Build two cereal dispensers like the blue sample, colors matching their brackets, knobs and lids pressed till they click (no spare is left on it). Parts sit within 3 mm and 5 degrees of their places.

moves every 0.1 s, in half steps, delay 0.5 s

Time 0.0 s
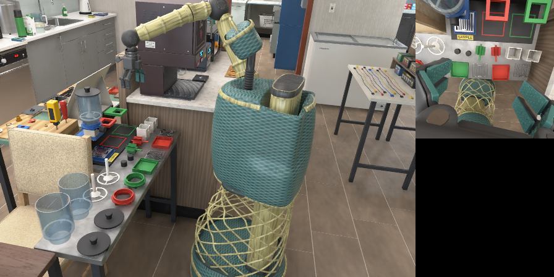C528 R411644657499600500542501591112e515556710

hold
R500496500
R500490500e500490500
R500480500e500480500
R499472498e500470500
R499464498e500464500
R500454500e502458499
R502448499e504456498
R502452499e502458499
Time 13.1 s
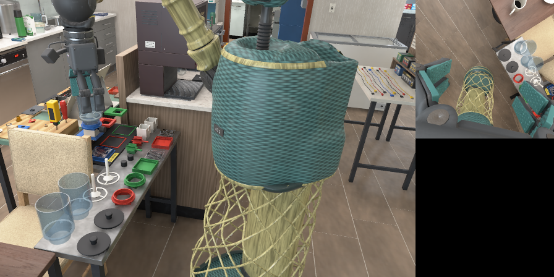C528 R428581443500600499453501588112e450493558

B500500439
R501500497 B500500444
B500500449
B500500455
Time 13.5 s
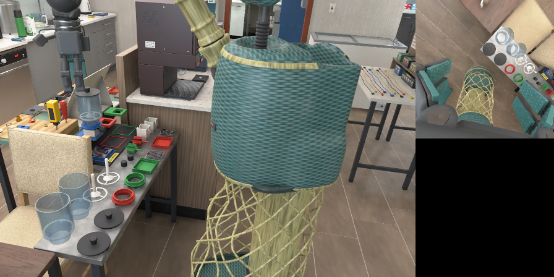C528 R412581472500600499472501596112e458493582

R501500497 B500500461
B500500468
B500500474
R501498497 B500500481
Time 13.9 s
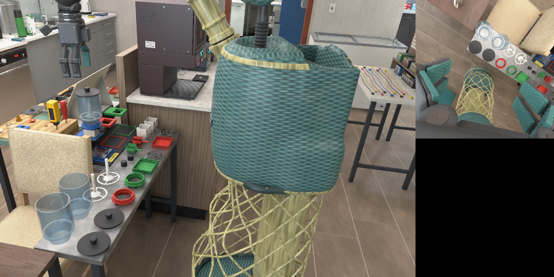C528 R402581504499600499493501600112e469493600

B500500487
R500500496
hold
hold
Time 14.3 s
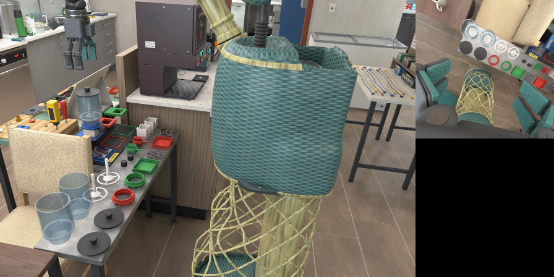C528 R400581523499600499505501600112e477493610

hold
hold
R501518511499500503488
R501542520501502506463
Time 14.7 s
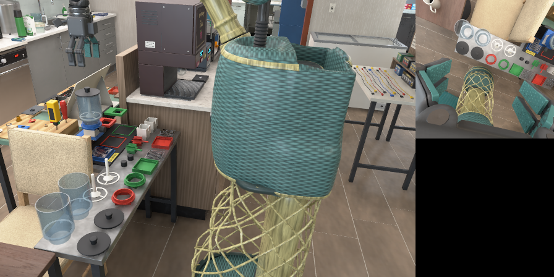C528 R400581529499600499510501600112e481492613

R503568532502502508500
R503586541502502508460e499504516
R503600548503502510469e493508517
R503602548501502511500e489510514
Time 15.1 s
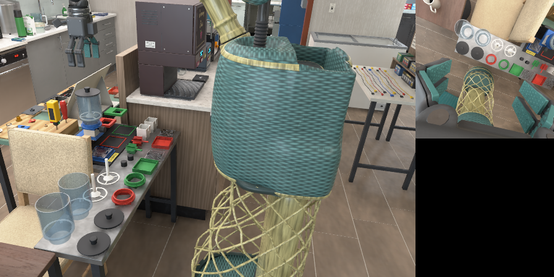C528 R400581529499600500509501600112e481492613

R502564530e483516527
R501520511e475526542
Re471534549
Re469538550
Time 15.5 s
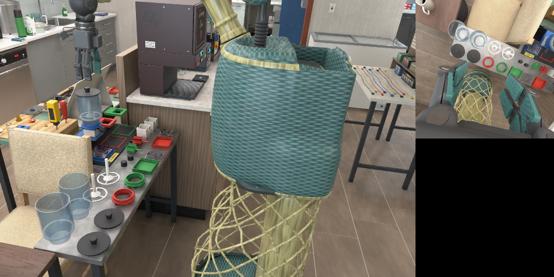C528 R400595535494600500511500599061e481493615

Re469542548
Re469544548
Re468546546
Re467546544
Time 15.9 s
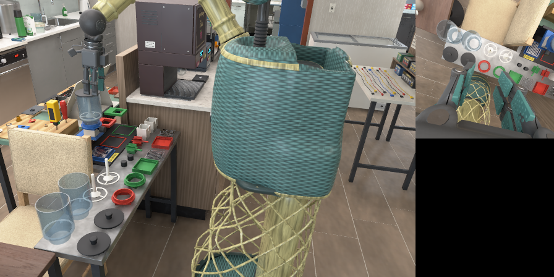C528 R400609542489599501512500599045e477496621

Re466550543
Re467552540
R501514506501500502485e470550538
R500556527501502506500e480540535
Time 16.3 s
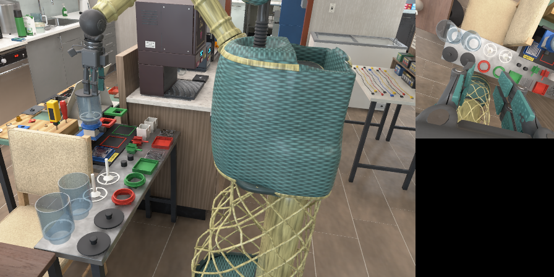C528 R400609542490599501512500599045e471505632

R502594544500502509500e490532532
R505612554501502511500e492528529
R504612555502504512500e492526524
R503612553502504512500e490528519
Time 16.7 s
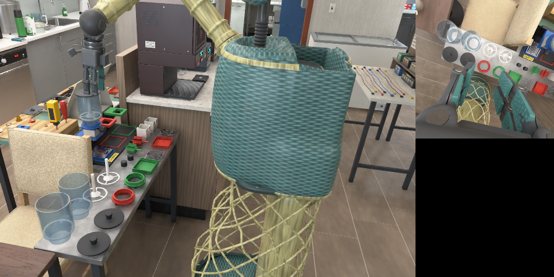C528 R400609542490599501512500599045e464516641

R503612553503502510500e486530516
R504610555503502510500e483532515
R506612555502502512500e480536513
R506610555502502512500e478540514
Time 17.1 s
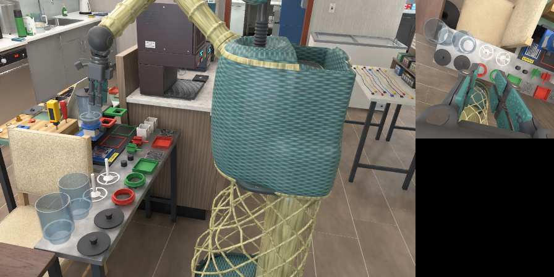C528 R400626550484599502513500599030e460523648

R508610554502504512500e474550516
R511610555502504512500e474556520
R518608556502502512500e476566528
R534600557502502512500e483574541
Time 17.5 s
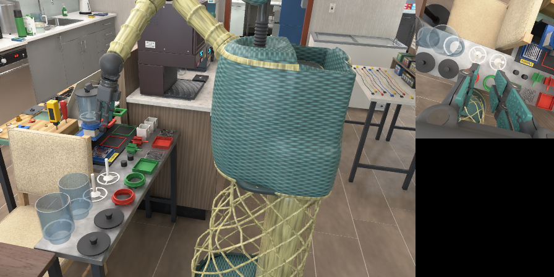C528 R400650562476597504515499599030e457530652

R553592558502504512500e493580551
R572580560502504512500e506578560
R585568555503502510500e514576562
R594558550503502510500e520576564
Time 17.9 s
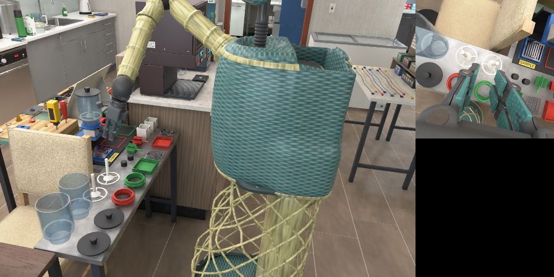C528 R402674574468595506518500598030e452541655

R592554547501504511500e525584566
R577550539503504510500e526590563
R553548529502502508500e518580543
R524548517
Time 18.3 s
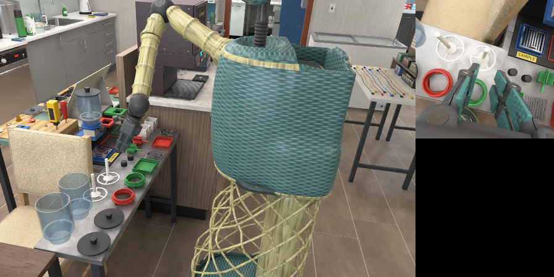C528 R410692585461592508519500598030e450557666

R505544506502500504500
R499526503
hold
hold
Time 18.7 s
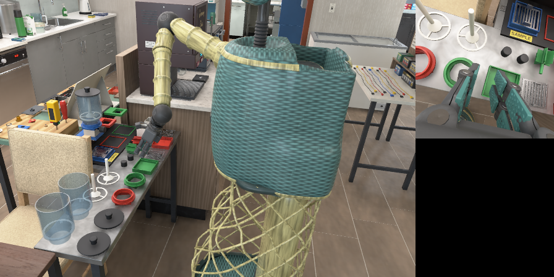C528 R431706597454588510521500598030e456575680

R499498498
R497506499500502500496
R495526503
R494546505499500498494
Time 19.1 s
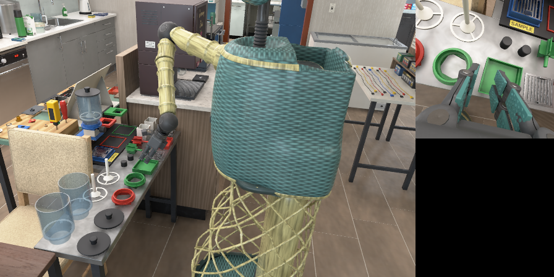C528 R434715599451587511522500598030e455585682

R492556506
R492558506499500498500
R495554503
R498544501
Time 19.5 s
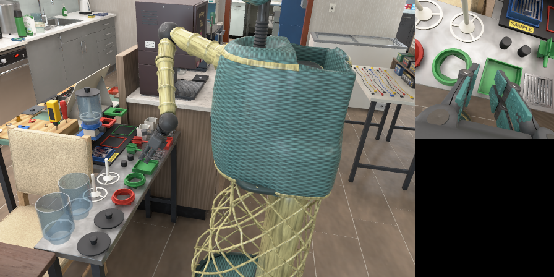C528 R434715599451587511522500598030e455585682

R500524500
hold
hold
R500498500500500500491
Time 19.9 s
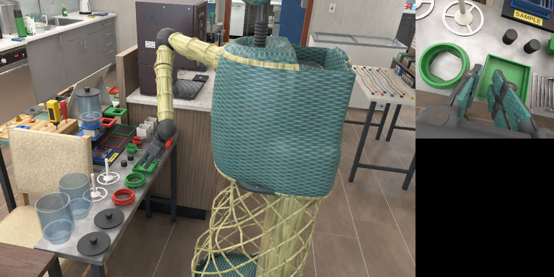C528 R432727601452587511522500597022e453593681

hold
hold
hold
R502500499500500500487
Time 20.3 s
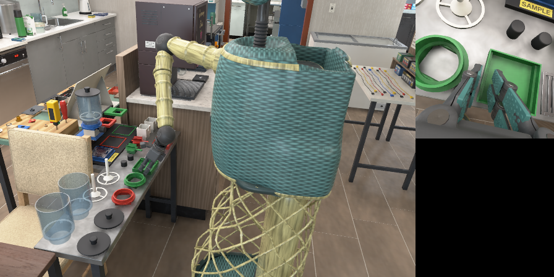C528 R431733601452587511522500597022e452598680

hold
hold
hold
hold
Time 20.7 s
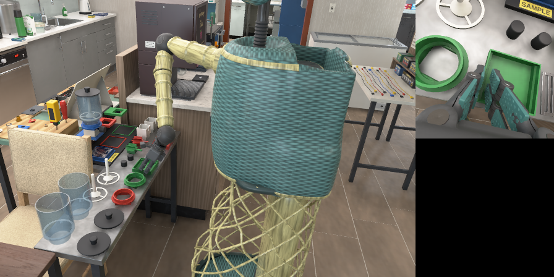C528 R431732601452587511522500597013e452598680

hold
R498476501e502476499
R494452505
R481436519
R464434535
R444440556501500502500
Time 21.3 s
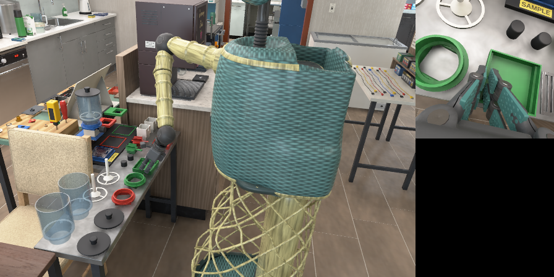C528 R432732601452587511522500597007e452598680

R430450573499500503500
R424462584e558436533
R424472589499498503500
R425484591
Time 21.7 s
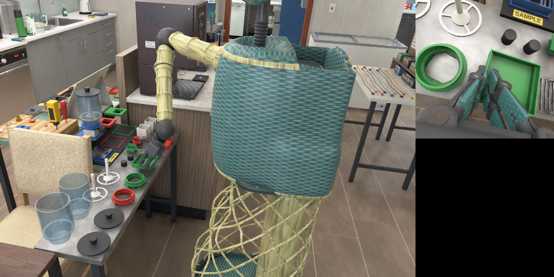C528 R430724603452587510522501597007e455590683

R426494592
R428502596501500502500e521484510
R432506599499500503500e518488509
R437510600e516496510
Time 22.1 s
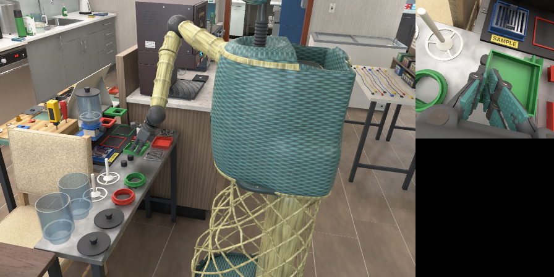C528 R416713618451587509522502598007e467575690

R443512602499498503500e510500506
R457514608e514504511
R472514611e523508518
R498512614500500504500e547516534
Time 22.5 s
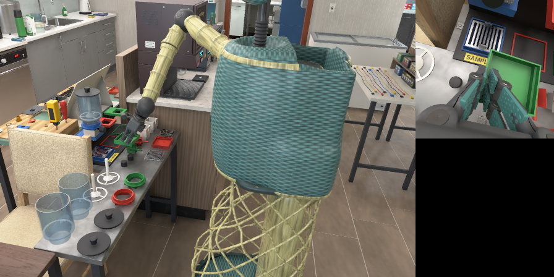C528 R400712638450586508521503598007e475569694

R519506614e569520545
R529506611499500503500e573520545
R528508601e565522538
R516514579501498502500e540522524
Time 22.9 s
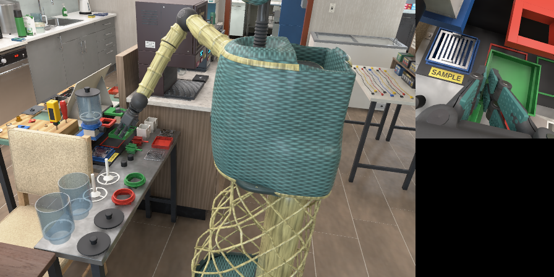C528 R388714660449586506520504598007e478569696

R504516556e514516511
R500510530e501506502
R503502510e504504503
hold
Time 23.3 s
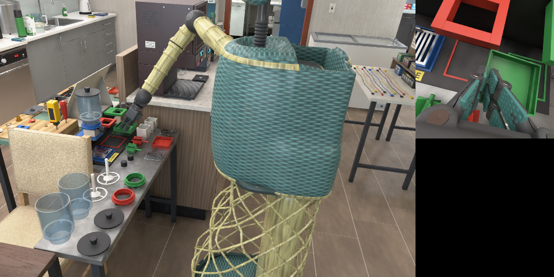C528 R390717685447585505519506598007e490572704

hold
R498498496
hold
R488504499
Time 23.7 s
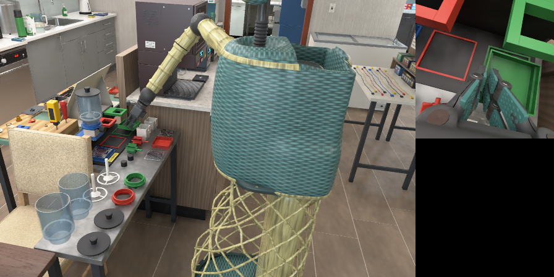C528 R391720698446584505518506598007e495576707

R471512501502500499500
R461518502
R461518502
R471514501
